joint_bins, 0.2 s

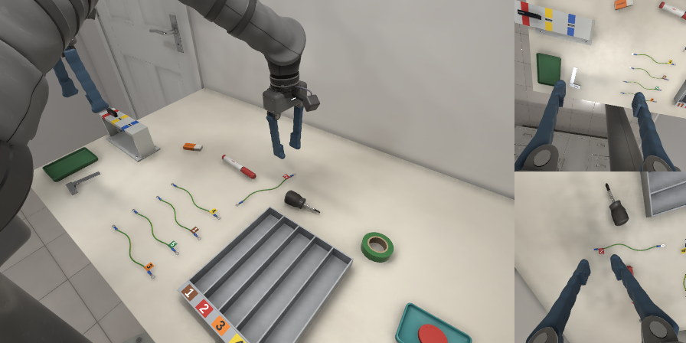R joints 114 -13 136 92 43 59 50, 536 -416 105, -2 -6 -100, -83 56 -1, 40. L joints 109 24 -96 113 -105 103 -147, 415 30 262, 0 0 -100, -37 -93 0, 124. Camera -29 -521 529, 71 24 -66, 27 -96 -5

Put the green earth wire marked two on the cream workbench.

133 131 128 129 126 133 124 82 128 128 128 128 128 128 128 255
